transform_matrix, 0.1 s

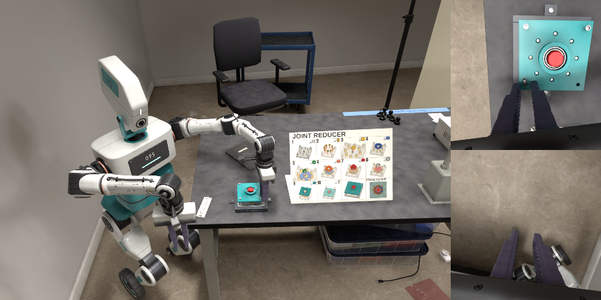R 555 -195 120, 0 0 -100, -69 -73 0, 25. L 604 206 68, 0 0 -100, -77 64 0, 18. Base. Camera 1173 -584 990, -57 59 -57, 74 67 -6
right matrix: 0.726 -0.688 -0.001 0.555 -0.688 -0.726 0.002 -0.195 -0.002 0.000 -1.000 0.120; gripper: 0.025
left matrix: -0.636 -0.772 -0.003 0.604 -0.772 0.636 -0.003 0.206 0.004 0.000 -1.000 0.068; gripper: 0.018
base: 0.000 0.000 0.000

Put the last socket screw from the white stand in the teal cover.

right matrix: 0.727 -0.687 -0.002 0.555 -0.687 -0.727 0.001 -0.195 -0.002 0.000 -1.000 0.120
left matrix: -0.627 -0.779 -0.002 0.604 -0.779 0.627 -0.003 0.207 0.004 0.000 -1.000 0.067
